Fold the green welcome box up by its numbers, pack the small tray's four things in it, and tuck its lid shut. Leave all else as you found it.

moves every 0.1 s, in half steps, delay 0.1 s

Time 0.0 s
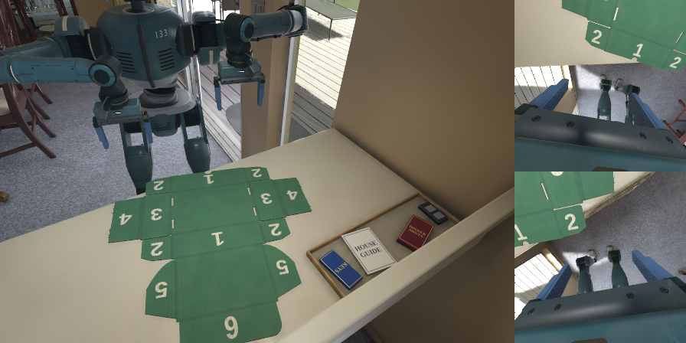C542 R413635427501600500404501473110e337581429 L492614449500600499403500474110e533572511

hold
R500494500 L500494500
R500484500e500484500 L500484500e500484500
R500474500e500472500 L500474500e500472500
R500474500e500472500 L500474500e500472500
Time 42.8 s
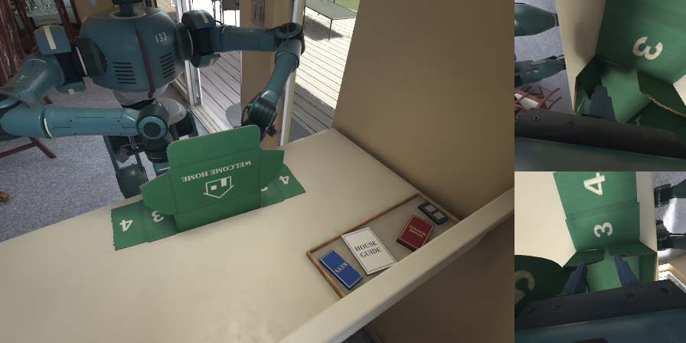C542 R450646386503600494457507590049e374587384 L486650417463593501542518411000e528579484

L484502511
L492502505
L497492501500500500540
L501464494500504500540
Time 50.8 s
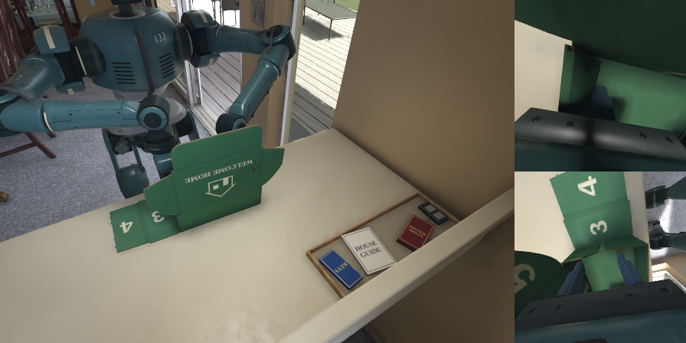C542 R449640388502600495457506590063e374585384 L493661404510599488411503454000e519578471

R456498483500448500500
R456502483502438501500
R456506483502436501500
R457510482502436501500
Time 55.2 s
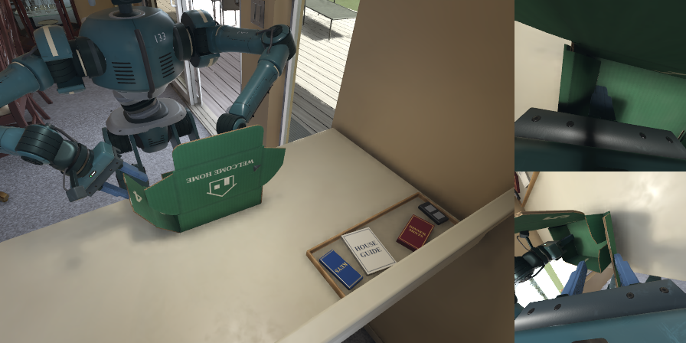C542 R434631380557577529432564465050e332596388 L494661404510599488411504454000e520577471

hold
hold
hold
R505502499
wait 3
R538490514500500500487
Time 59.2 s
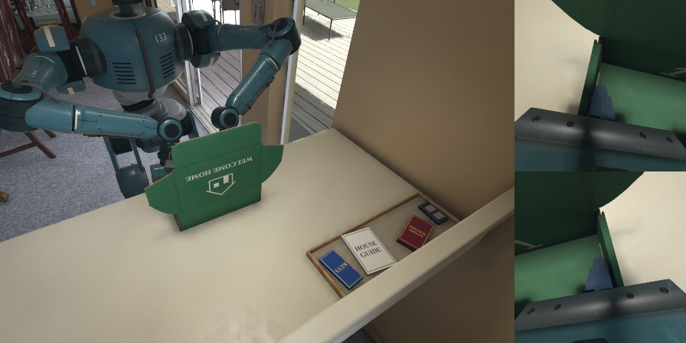C542 R454658386511588454410489458000e382583386 L499660408530589466414510451000e523574477

R481542482 L523532504
R480544483 L521538508
R480542486 L518540509
hold
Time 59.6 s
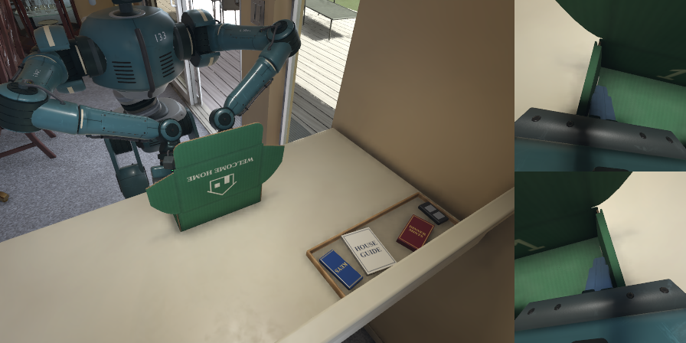C542 R454659385514583446409489459000e384584386 L499660407535585460415511449000e523576477

hold
hold
hold
R484536488 L516534507
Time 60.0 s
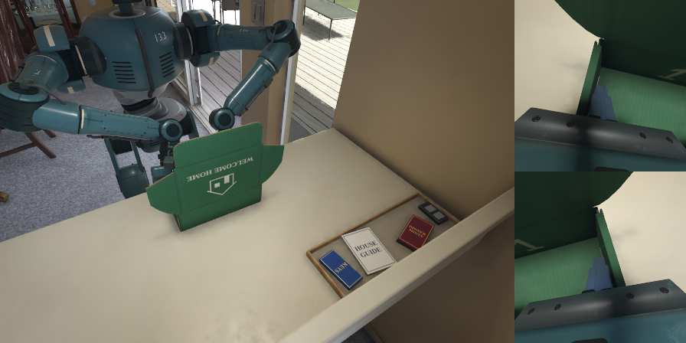C542 R454660385514583445409488460000e384584386 L499660407535585460415511449000e523576477

R495520492500500500500 L508520502494494499500
R510502499502496497500 L500504496493492500500
R520488505509492493500 L489490491494496506500
R525470513512492491500 L480474490494500510500
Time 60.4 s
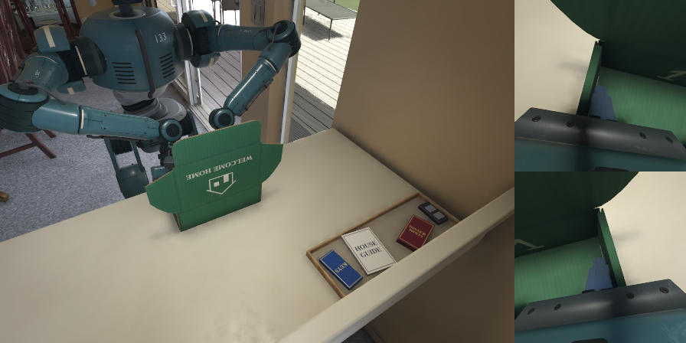C542 R454659385514583447410489458000e384584386 L499659406534585460415510448000e523576477

R510432522516494496500 L477438503496488514500
R493400528521498503540 L481406521502470515500
R473392530525498505540 L486394531507462516500
R457406530524498507540 L488398539510462515540e495444527
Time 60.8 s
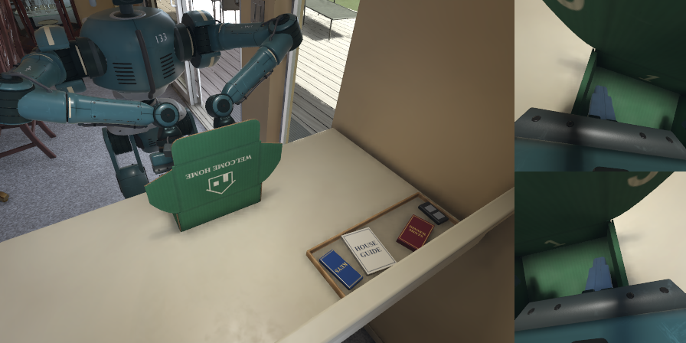C542 R456646389518589458412496453001e379577386 L495647407530588463420501440000e524570480

R424440529524498507540 L497412559510462515540e504452544
R395472528525500508540 L508426581511462516540e516464563
R379492528524500510540 L513440596510462518540e521474578
R377496527524498510533 L515444600509462517540e523486583
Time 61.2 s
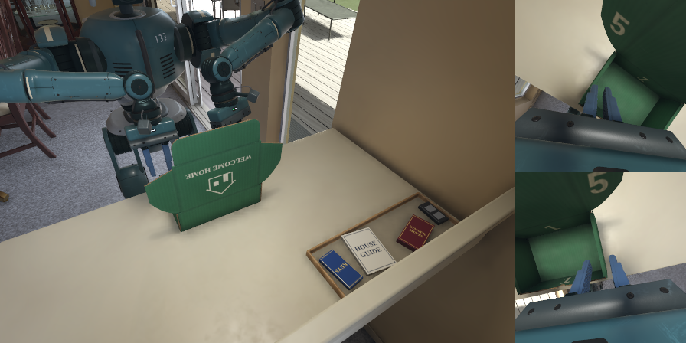C542 R441632395514596474412500452037e363571385 L494628420527594477440498420015e525560490

R379496528525498508500 L517446601511462516540e521492587
R385496525523500509500 L517446601511462516540
R427498517515500506500 L517446601511462516540
R473502507 L515448595510464515540
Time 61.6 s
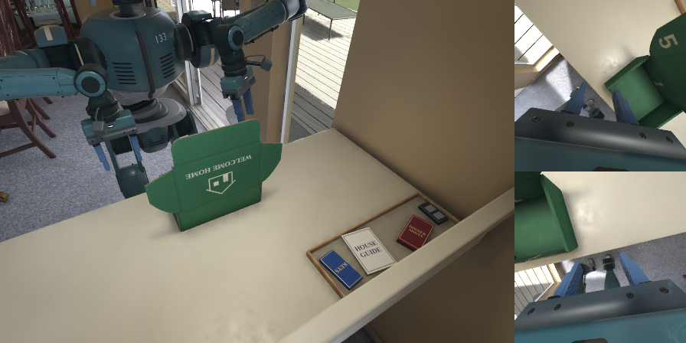C542 R416630401509599491413503451070e338573388 L497616441520597490464497407051e529558508

L511468560507478511539
hold
hold
hold
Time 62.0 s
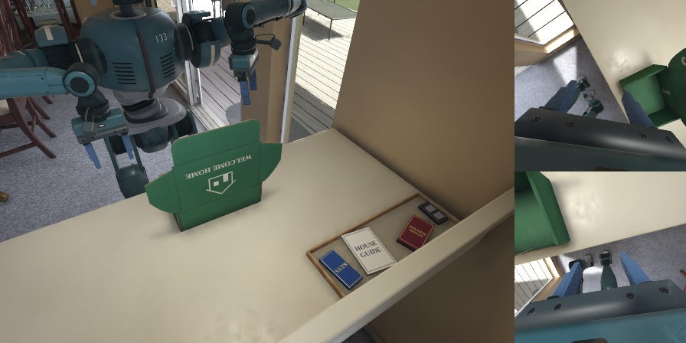C542 R413630402508599493413503451070e335574389 L499609454513599497480499402087e531560520

hold
hold
R499500502 L499500502
R496498502 L500498504
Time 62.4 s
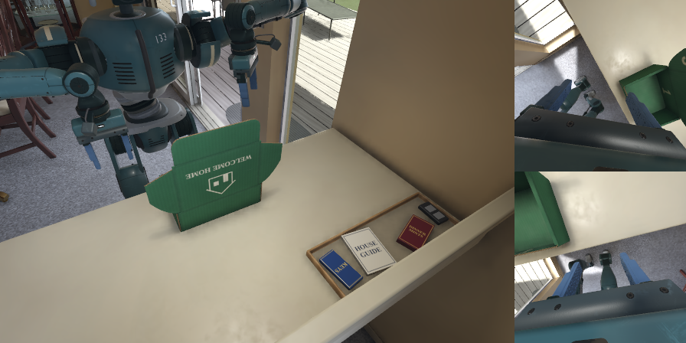C542 R413631401507600493413503451070e335574389 L499609454513599497480500402099e531560520

R496498502
hold
hold
hold
B500501497
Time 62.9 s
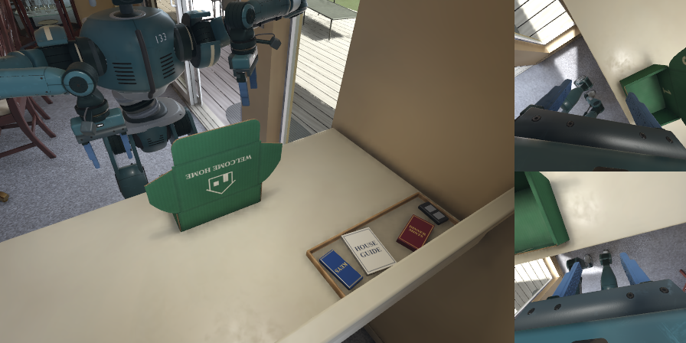C542 R412630402507599493413503451070e334574389 L499609455513599497480500402099e531560520

B500505489
B499510479
B499515468
B498519457
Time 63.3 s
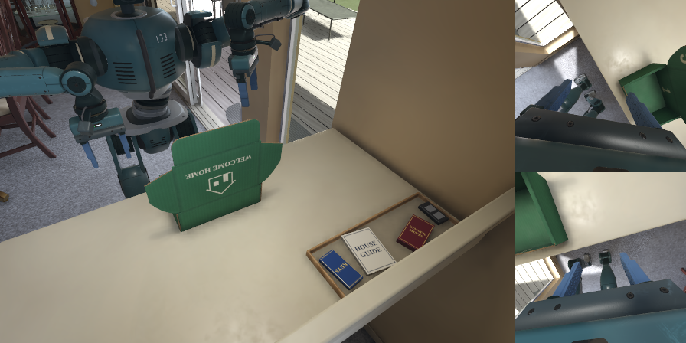C542 R410630403507600493411503454070e333574392 L499609453513599497477500403099e533560517

B498524448
B498528440
B499530433
B499532427
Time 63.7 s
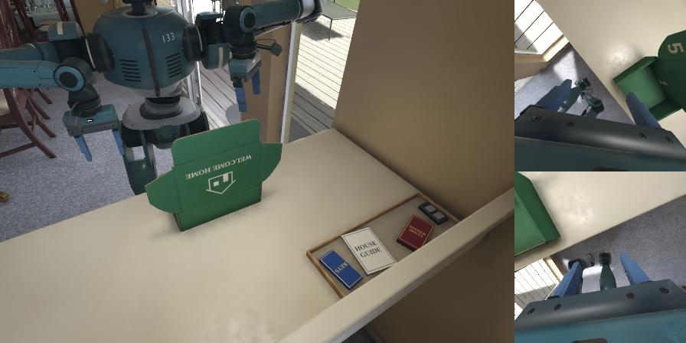C542 R404630408506599492405503467070e326574409 L499609445512599495463500407099e542560504

B499535423
B499536421
B499537419
B499536420
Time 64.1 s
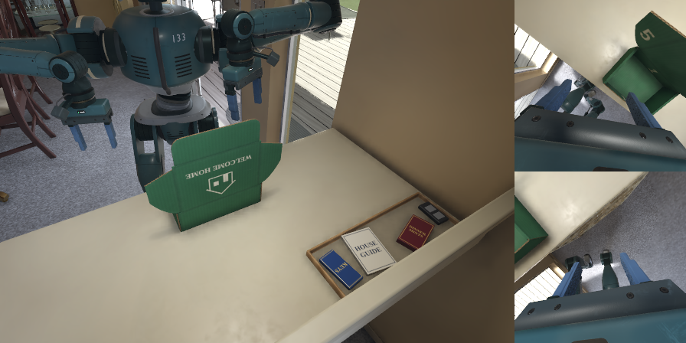C542 R396630418504599491401503490070e320574436 L497609432511599492443500418099e552560480

B499535422
B499533426
B498531430
B498529436
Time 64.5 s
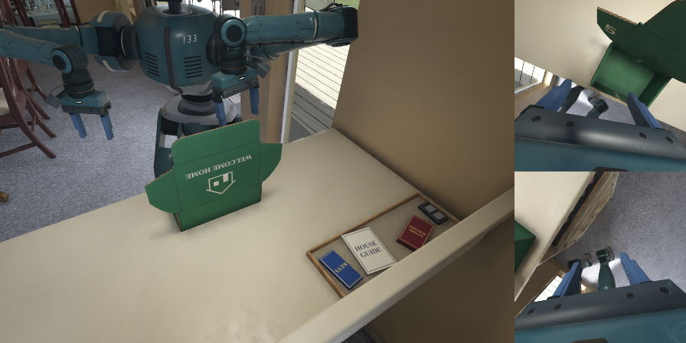C542 R390630429502599490401503513070e320574465 L492609419509599490426500433099e556560453

B499526444
B499522453
B499517462
L498500501 B499512472
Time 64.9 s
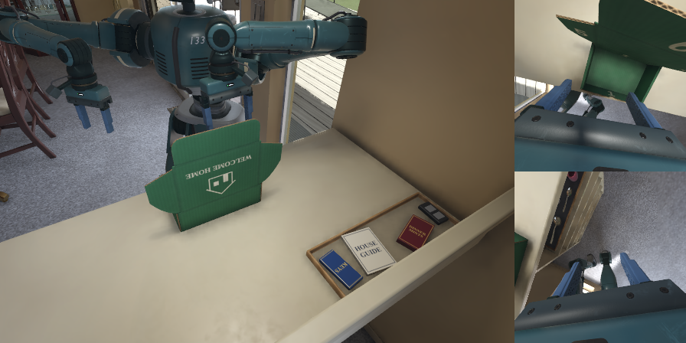C542 R388630438500599490405503530070e325574486 L486609411507599489415500447099e555560433

B499507483
hold
hold
B500500500
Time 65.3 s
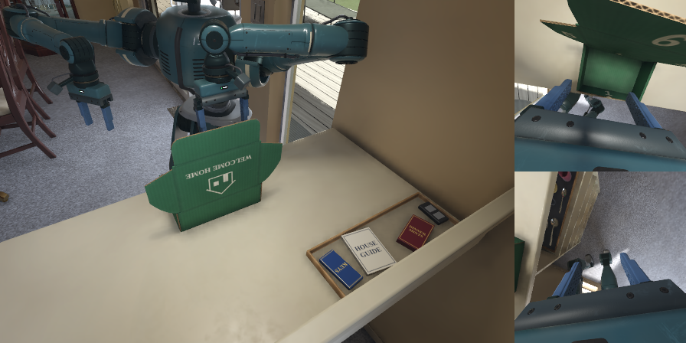C542 R387630442500599490406503535070e328574493 L484609409506599488412500452099e554560427

E509500
E531500
E564500
E597500
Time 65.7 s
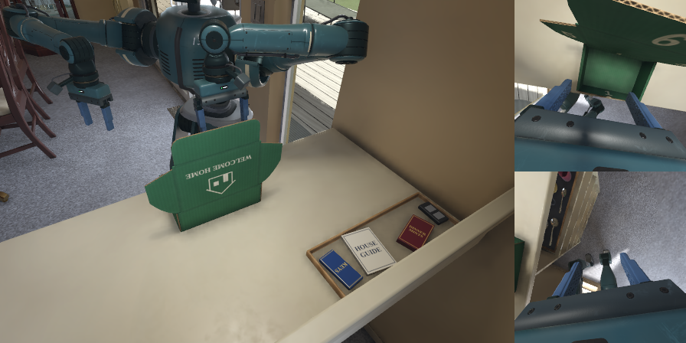C542 R387630442500600490406503535070e328574493 L484609409506599488412500452099e554560427

E624500
E638500
E639500
E625500
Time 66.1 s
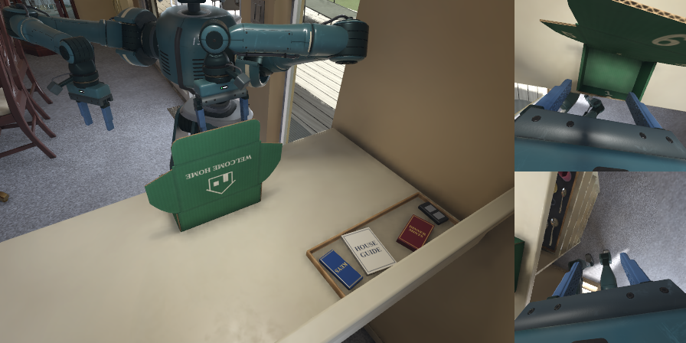C542 R387630442500600490406503535070e328574493 L484609409506599488412500452099e554560427

E599500
E563500
hold
hold
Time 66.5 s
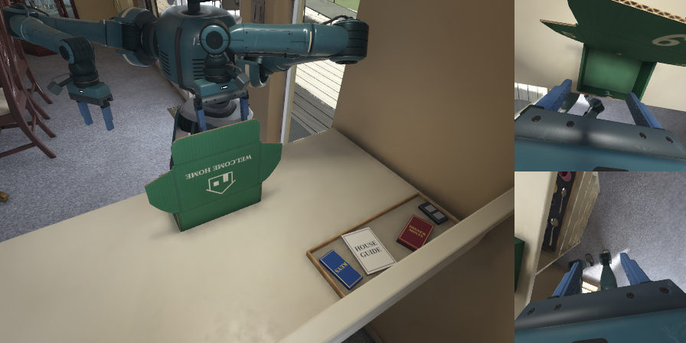C542 R387630442500600490406503535070e328574493 L484609409506599488412500452099e554560427

hold
hold
hold
hold
L546484519499466504500
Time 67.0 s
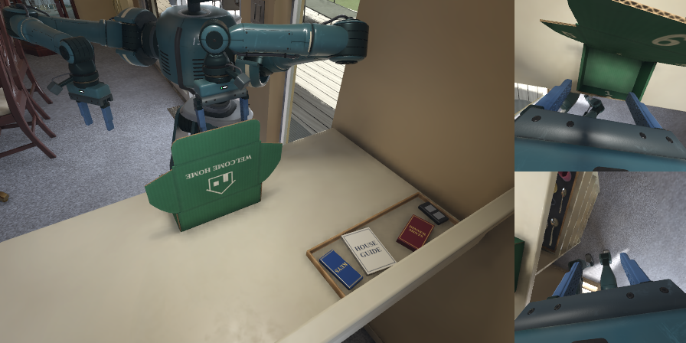C542 R387630442500600490406503535070e328574493 L484609409506599488412500452099e554560427

L591468537499430507500
L615462542498416509500
L614466531499416507500
L597476501499424507500
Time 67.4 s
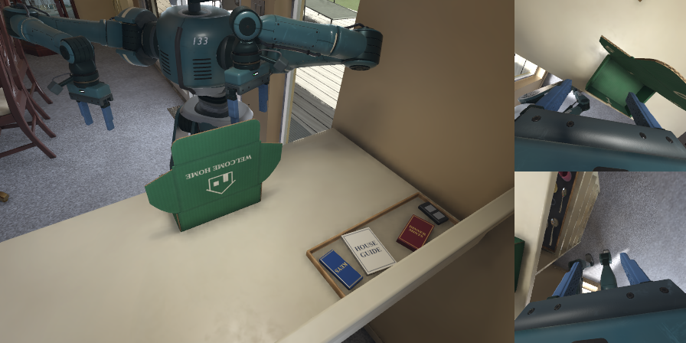C542 R388630442500599490406503535070e328574493 L503603416506599490444495417099e567567437

L578484473499436504500
L573488454499438504500e519522528
L572494430499428504500e514510521
L573502410498420506500
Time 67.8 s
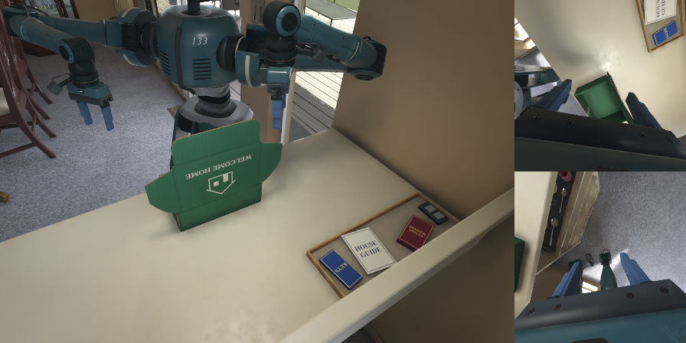C542 R387630442500599490407503535070e328574493 L521599407504600493498493400099e576578447

L577514402498416506500
L581526406498414506500
L584540416499414504500
L587552424500414503500
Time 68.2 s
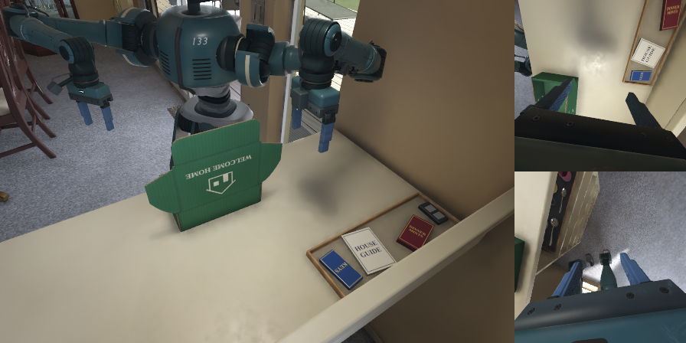C542 R387630442500599490406503535070e328574493 L538604388503600496557495418099e576580446

L586560428499416502500
L585566433499416502500
L583572436499414502500
L578580439499414502500
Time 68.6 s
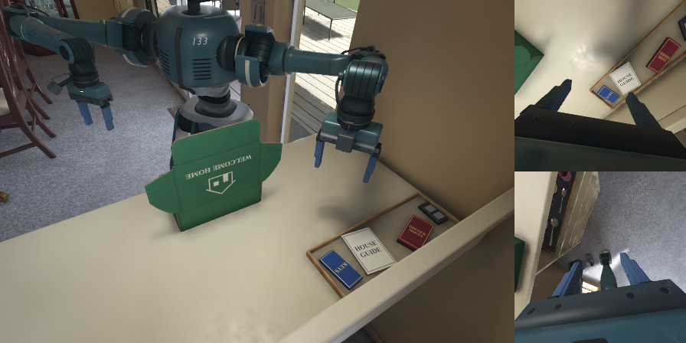C542 R387630442500599490406503535070e328574493 L554616376502600498592498460099e576582445

L570590446500416500500
L564598449502420501500
L560602451499434502500
L552592458497452500500e477520461
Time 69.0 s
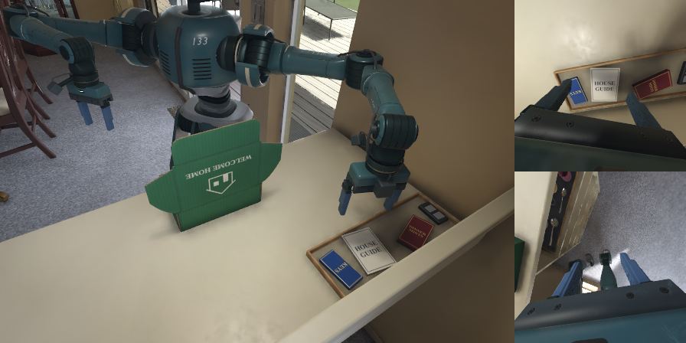C542 R387630442500599490407503535070e328574493 L568635364500600501598500519099e572581440

L531556474498476499500e483518473
L510522490
hold
L500500500
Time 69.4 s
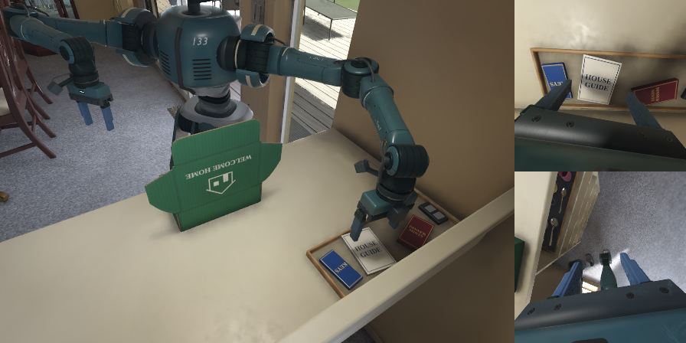C542 R387630442500600490406503535070e328574493 L574645360500600500594500534099e569584434

L501506498500500500500
L498528499500498500500
L495550496
L495558496500498500500
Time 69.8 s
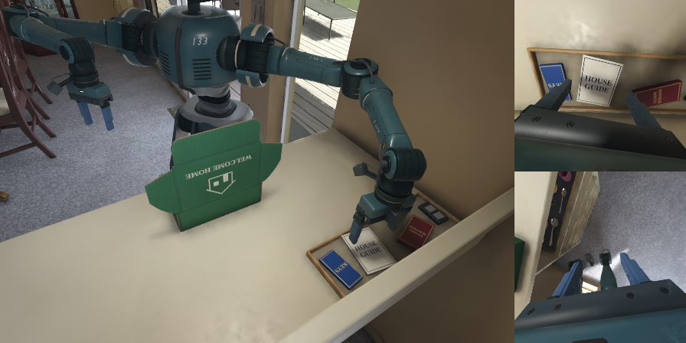C542 R387630442500599490406503535070e328574493 L574649359500600500594500535099e569584434

L495556496
L497548497
L498540499
L500530500
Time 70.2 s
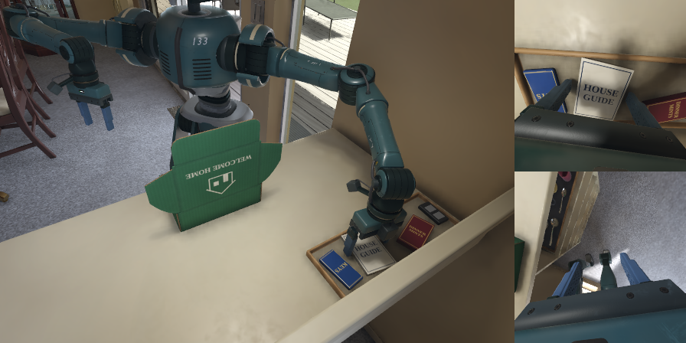C542 R387630442500599490406503535070e328574493 L573660359500600500593500536099e567587431

L500518500
L502518501
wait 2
L502516501
L502508501
